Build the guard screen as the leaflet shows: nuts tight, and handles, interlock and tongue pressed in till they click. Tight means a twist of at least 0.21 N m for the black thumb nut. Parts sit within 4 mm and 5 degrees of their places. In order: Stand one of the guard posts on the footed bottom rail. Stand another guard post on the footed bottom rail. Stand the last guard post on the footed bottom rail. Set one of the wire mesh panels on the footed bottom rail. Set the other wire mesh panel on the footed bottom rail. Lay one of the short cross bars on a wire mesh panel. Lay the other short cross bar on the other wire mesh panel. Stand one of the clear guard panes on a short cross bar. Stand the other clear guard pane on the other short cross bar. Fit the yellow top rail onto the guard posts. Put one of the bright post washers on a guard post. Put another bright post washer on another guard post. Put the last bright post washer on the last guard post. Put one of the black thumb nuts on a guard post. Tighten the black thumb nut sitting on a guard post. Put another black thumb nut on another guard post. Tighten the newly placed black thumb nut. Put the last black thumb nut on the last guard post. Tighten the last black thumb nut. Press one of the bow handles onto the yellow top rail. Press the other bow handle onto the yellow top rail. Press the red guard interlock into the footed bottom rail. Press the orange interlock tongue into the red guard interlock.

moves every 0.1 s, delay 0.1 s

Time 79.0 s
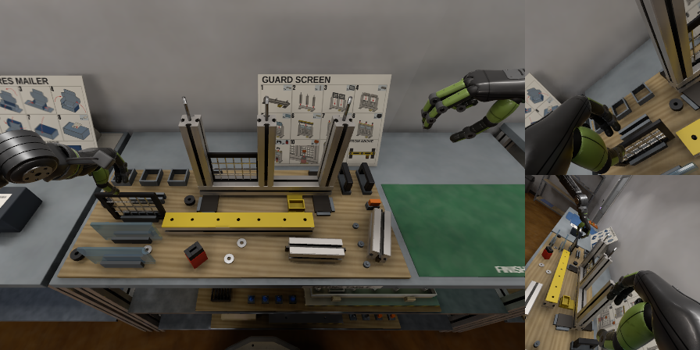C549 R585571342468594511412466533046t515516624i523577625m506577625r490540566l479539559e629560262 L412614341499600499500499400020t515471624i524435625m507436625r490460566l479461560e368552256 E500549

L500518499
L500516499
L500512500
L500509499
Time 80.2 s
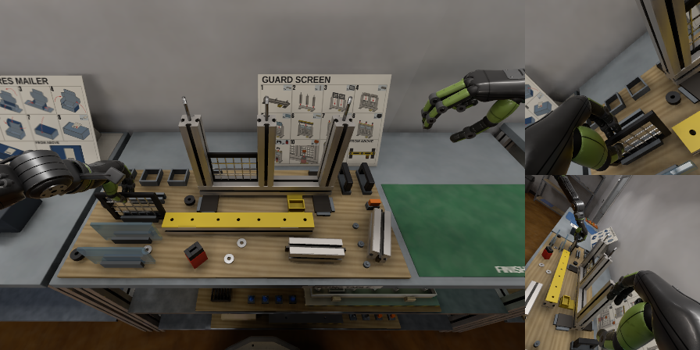C549 R585571342468594511412466533046t515516624i523577625m506577625r490540566l479539559e629560262 L412624341499600499500499400010t515466624i524440625m507442625r490460566l479461560e369554258 E500549

Lt500497500i500504500m500505500
Li500504500m499500500
Lt500501500i500504500
Li500505500
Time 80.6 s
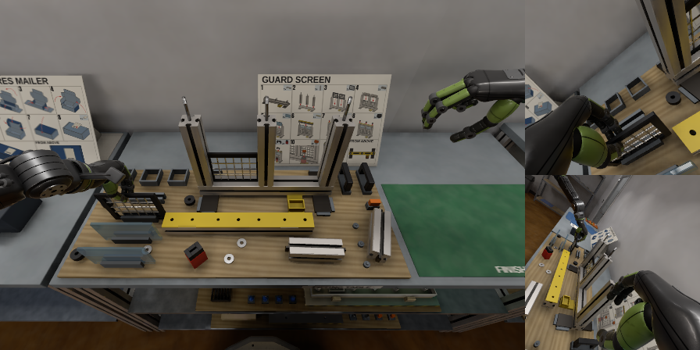C549 R585571342468594511412466533046t515516624i523577625m506577625r490540566l479539559e629560262 L412624341499600499500499400006t515465625i524444625m506444626r490460566l479461560e369554258 E500549

Lt500495499i499501499m500503499
Lt501489497i499502498m500505498r500500498l500500498
Lt501484495i499503498m500507497r500500497l501500497
Lt501487496i499505498r500500497
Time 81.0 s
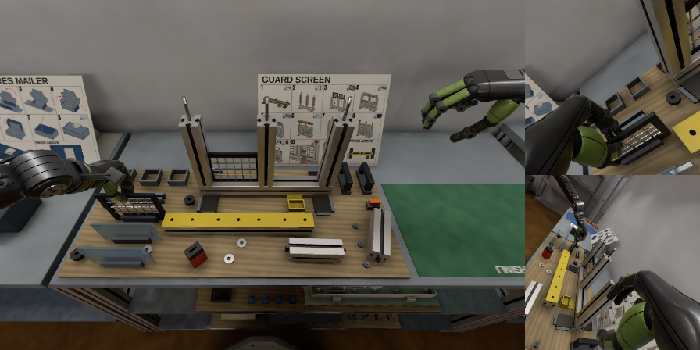C549 R585571342468594511412466533046t515516624i523577625m506577625r490540566l479539559e629560262 L412624341499600499500499400004t515464624i524445625m506445625r490460565l478461559e369554258 E500549

Li499506498r500500497l501499497
Lr500500497
Lr500500497l500500498
Lr500500497l500500498
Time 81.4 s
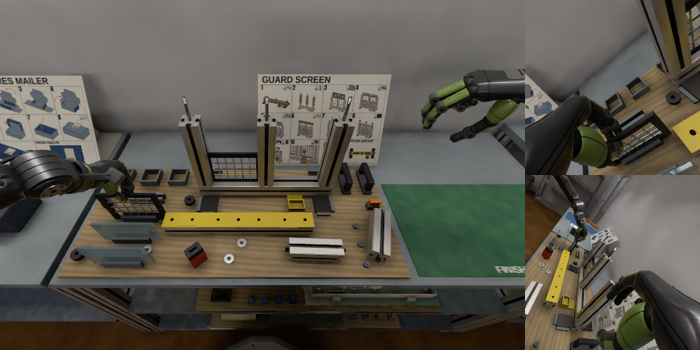C549 R585571342468594511412466533046t515516624i523577625m506577625r490540566l479539559e629560262 L412624341499600499500499400003t515463624i524445625m506445625r490460561l479460555e369554258 E500549

hold
Lr500499497l500499498
hold
L500500499
Lr499499499l500499498
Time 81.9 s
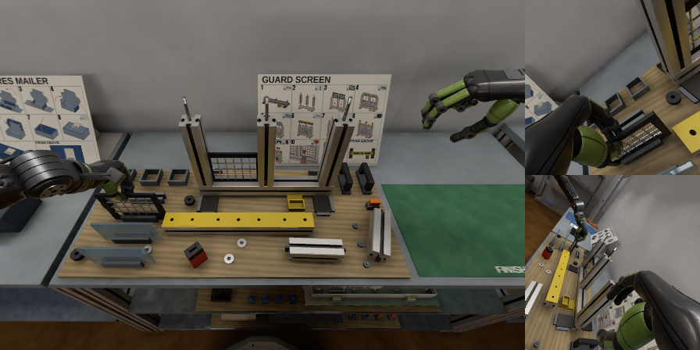C549 R585571342468594511412466533046t515516624i523577625m506577625r490540566l479539559e629560262 L412624342499600499500499400003t515463624i524445625m506445625r490459557l478459552e369554258 E500549

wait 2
L500490499r500499499
L501480499
L506468498
L514461496
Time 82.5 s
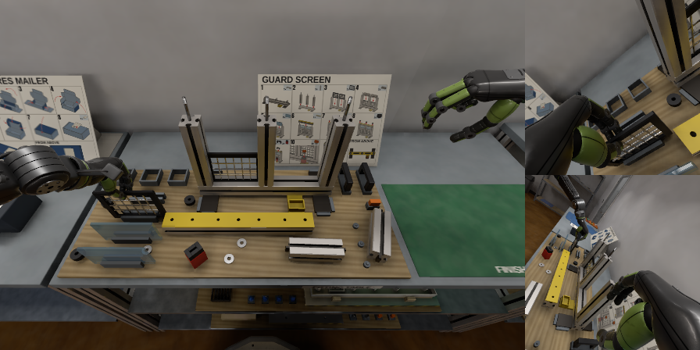C549 R585571342468594511412466533046t515516624i523577625m506577625r490540566l479539559e629560262 L412619341499600499500499400003t515463624i524445625m506445625r490458556l478458551e369552256 E500549

L524458495
L531458494e505488514
L534459494500501501500e507485519
L535461494e509483522
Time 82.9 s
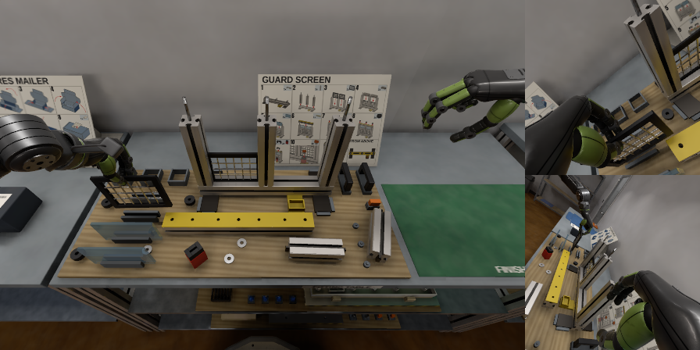C549 R585571342468594511412466533046t515516624i523577625m506577625r490540566l479539559e629560262 L423602340499600500500500400003t515463624i524445625m506445625r490458556l478458551e370548262 E500549

L537463493
L538463493
L539465493
L539466494
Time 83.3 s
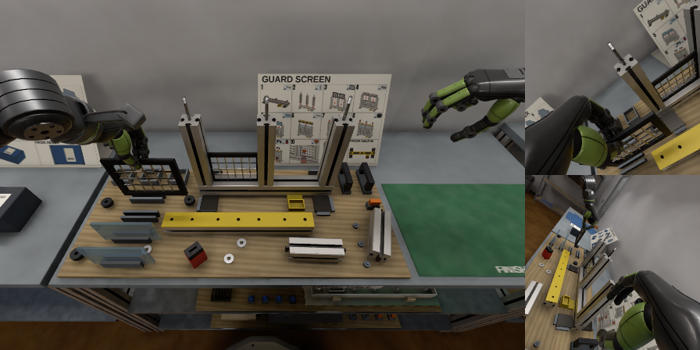C549 R585570342468594511412466533046t515516624i523577625m506577625r490540566l479539559e629560262 L439586337499600500499500400003t515463624i524445625m506445625r490458556l478458551e376540273 E500549

L540467494
L541467494500500501500
L542469494e533471529
L543470494e535471526
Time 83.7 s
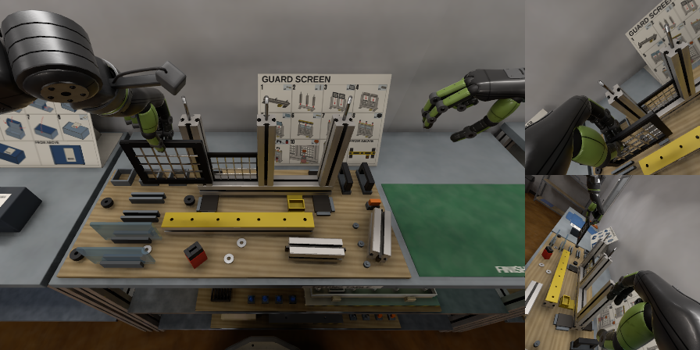C549 R585570341468594511412466533046t515516624i523577625m506577625r490540566l479539559e629560262 L457572335498600500499500400003t515463624i524445625m506445625r490458556l478458551e388529285 E500549

L544471494e537474524
L544473495e540476522
L544474496e542477519
L545475497500500500500e544478516
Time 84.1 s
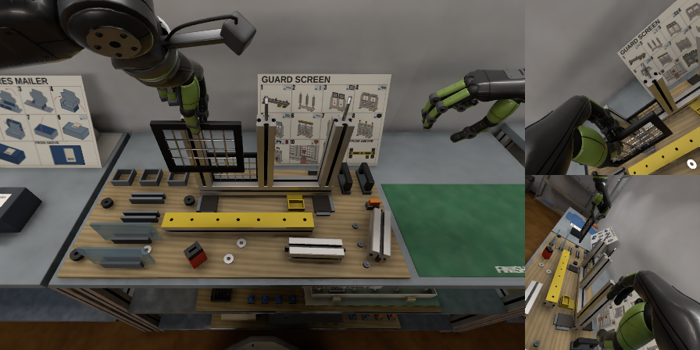C549 R585571341468594511412466533046t515516624i523577625m506577625r490540566l479539559e628560262 L476560334497600500499500400003t515463624i524445625m506445625r490458556l478458551e404518295 E500549

L546476499e546480514
L546477501e548482511
L546478503e548484508
L546480506
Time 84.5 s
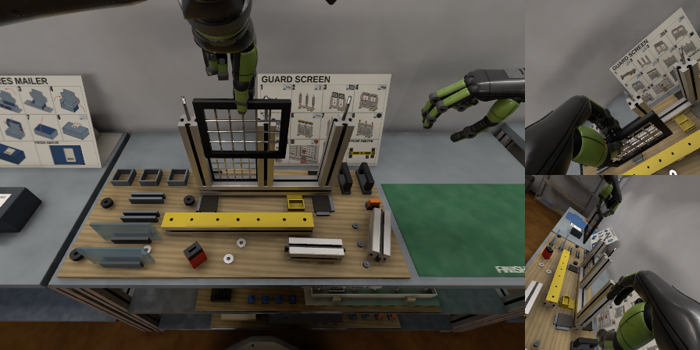C549 R585570341468594511412466533046t515516624i523577625m506577625r490540566l479539559e628560262 L497550335497600499500499400003t515463624i524445625m506445625r490458556l478458551e424510300 E500549

L545481511501500500500
L543484517
L538487527
L531491536500501500500
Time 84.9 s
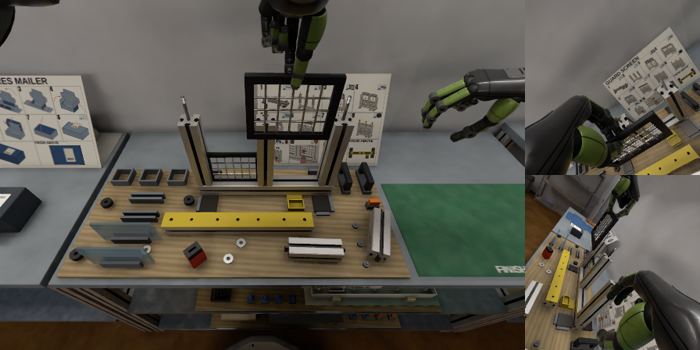C549 R585570341468594511412466533046t515516624i523577625m506577625r490540566l479539559e628560262 L516543341496600500500500400003t515463624i524445625m506445625r490458556l478458551e445508301 E500549

L520498543
L511505546501500500500e533513503
L503511543e525514503
L498515534t502488496m499507496r500499500
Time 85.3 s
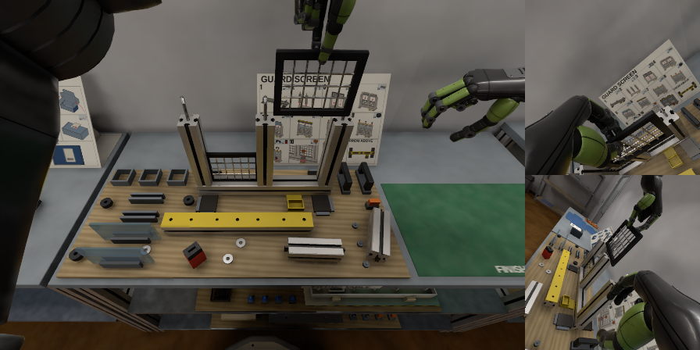C549 R584570341468594511412466533046t515516624i523577625m506577625r490540566l479539559e628560262 L525543360495600499499499400003t515463624i524445625m506445625r490458556l478458551e460513302 E500549

L496517520
L497517509
L498510502501500500500
L498503499
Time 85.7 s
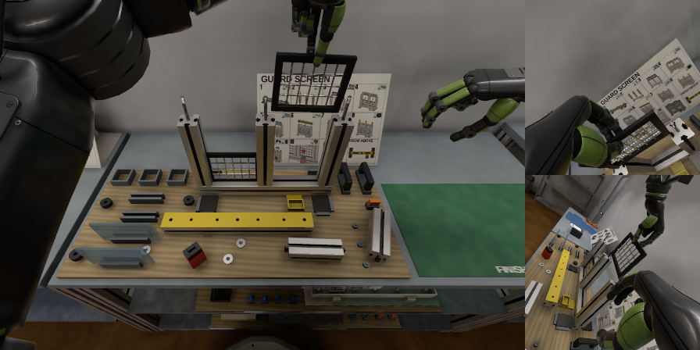C549 R584570341468594511412466533046t515516624i523577625m506577625r490540566l479539559e628560262 L525551368495600499499499400003t516463624i524445625m505445624r490457556l478458551e461517304 E500549

hold
hold
hold
hold
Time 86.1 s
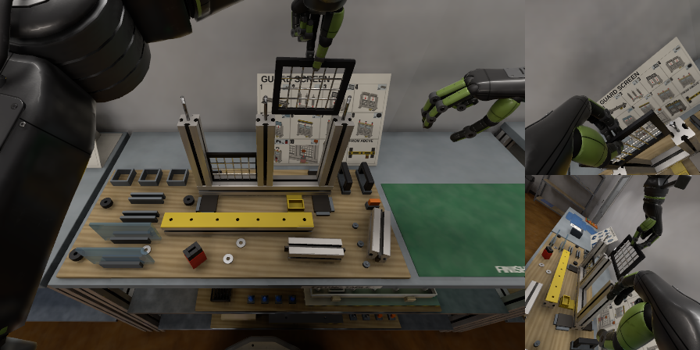C549 R585570341468594511412466533046t515516624i523577625m506577625r490540566l479539559e628560262 L524551368495600500499500400003t516463624i524445625m505445624r490457556l478458551e460517305 E500549

L497498498
L496498498
hold
hold
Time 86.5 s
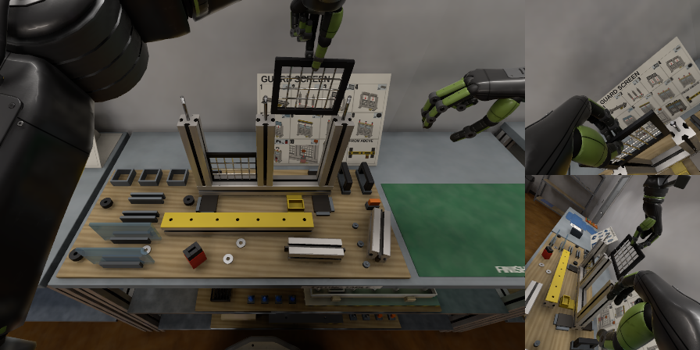C549 R585570341468594511412466533046t515516624i523577625m506577625r490540566l479539559e628560262 L524551368495600500499500400003t516463624i524445625m505445624r490457556l478458551e460517305 E500549

hold
L499503499499502500500
L500506499498504499500t500488496m500506498
L499504499
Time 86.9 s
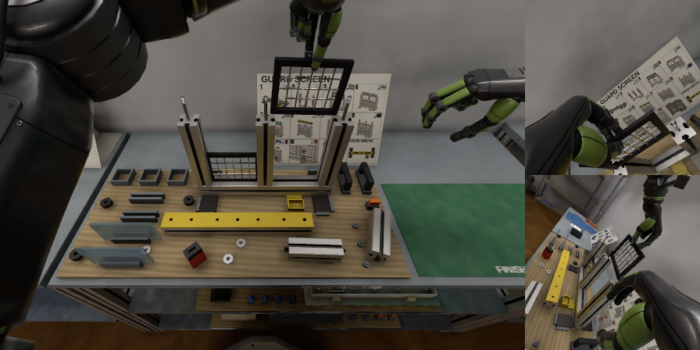C549 R585570341468594511412466533046t515516624i523577625m506577625r490540566l479539559e628560262 L524553368495600499497499400003t516463624i524445625m505445624r490457556l478458551e459518305 E500549

hold
hold
hold
hold
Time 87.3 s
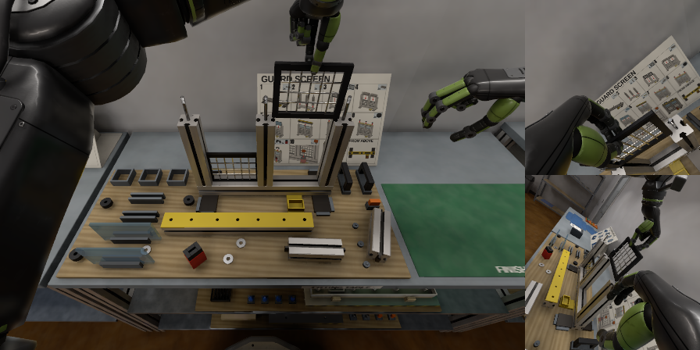C549 R585570341468594511412466533046t515516624i523577625m506577625r490540566l479539559e628560262 L524553368496600498496498400003t515463624i524445625m506445625r490457556l478458551e459519306 E500549

hold
L499499498
hold
hold
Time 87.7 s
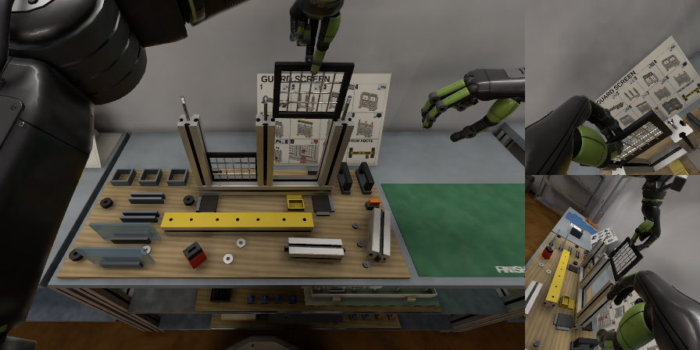C549 R585570341468594511412466533046t515516624i523577625m506577625r490540566l479539559e628560262 L524553368496600498496498400003t515463624i524445625m506445625r490457556l478458551e459519306 E500549

hold
L499498498501500502500
L499498498503499503500
hold
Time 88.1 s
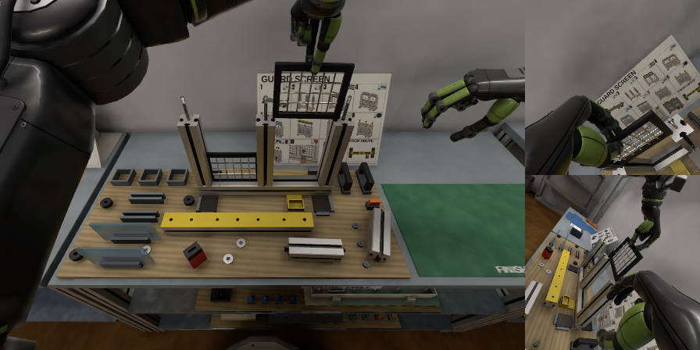C549 R585570341468594511412466533046t515516624i523577625m506577625r490540566l479539559e628560262 L524553368494600499496499400003t515463624i524445625m506445625r490457556l478458551e459519305 E500549

hold
hold
hold
hold
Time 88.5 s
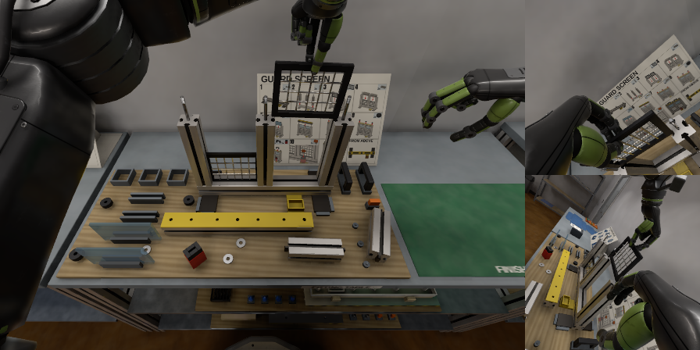C549 R585570341468594511412466533046t515516624i523577625m506577625r490540566l479539559e628560262 L524553368493600501497500400003t515463624i524445625m506445625r490457556l478458551e460518305 E500549

hold
L498499499
hold
hold
Lt501489496m500507496
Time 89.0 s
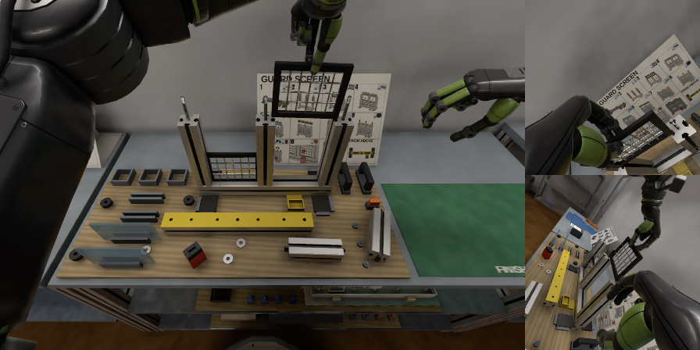C549 R584570341468594511412466533046t515516624i523577625m506577625r490540566l479539559e628560262 L524553368493600501497500400003t515463624i524445625m506445625r490457556l478458551e460518305 E500549

hold
L499499498500500501500
hold
L499500498
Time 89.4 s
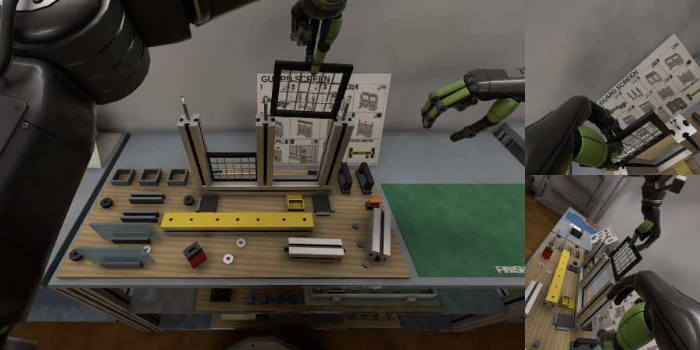C549 R585570341468594511412466533046t515516624i523577625m506577625r490540566l479539559e628560262 L524554368492600500497500400003t516464624i524445625m506446625r490457556l478458551e460518305 E500549

L499502498
L500504498
L500502499
L501500499
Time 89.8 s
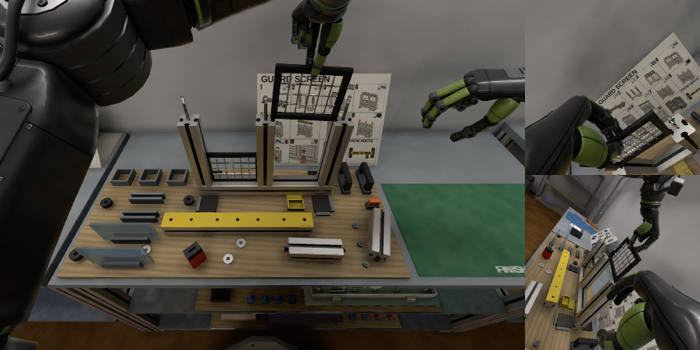C549 R585570341468594511412466533046t515516624i523577625m506577625r490540566l479539559e628560262 L525555368492600500497500400003t516464624i524445625m506446625r490457556l478458551e460519305 E500549

hold
hold
hold
L498501498500500499500
L498503498
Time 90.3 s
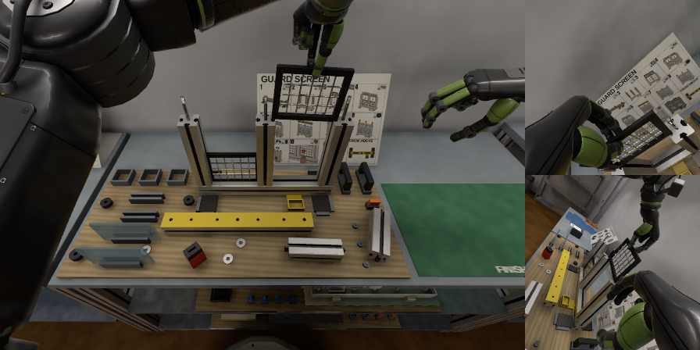C549 R584570341468594511412466533046t515516624i523577625m506577625r490540566l479539559e628560262 L525555368492600500497500400003t516464624i524445625m506446625r490457556l478458551e460519306 E500549

L498503499499501499500
L498502499
L498502499
L498502498
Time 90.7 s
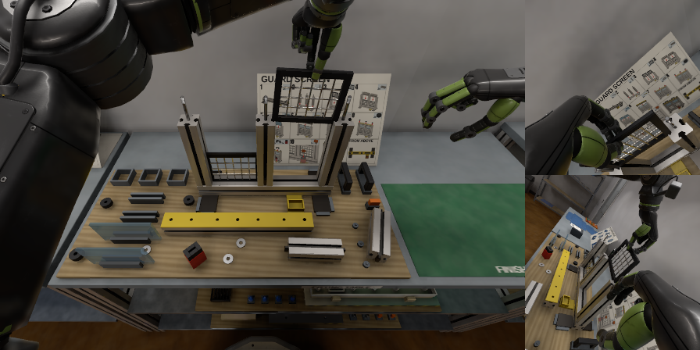C549 R585570341468594511412466533046t515516624i523577625m506577625r490540566l479539559e628560262 L525557368494600499496499400003t516464624i524445625m506446625r490457556l478458551e460520306 E500549

L498501498
hold
hold
hold
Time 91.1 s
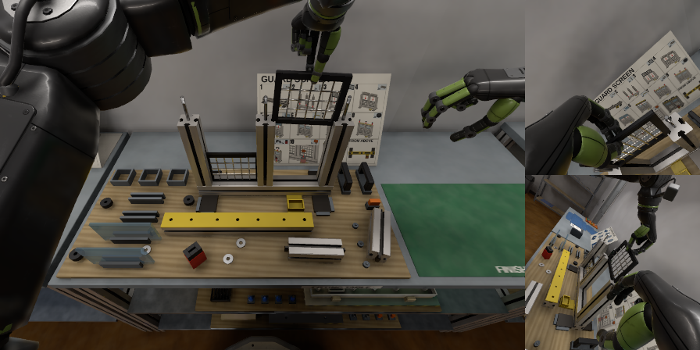C549 R584570341468594511412466533046t515516624i523577625m506577625r490540566l479539559e628560262 L525558368494600500496499400003t516464624i524445625m506446625r490457556l478458551e459521306 E500549

L498509499
L498519499500500499500e497507504
L497528499e494513506
L497531498e494522509
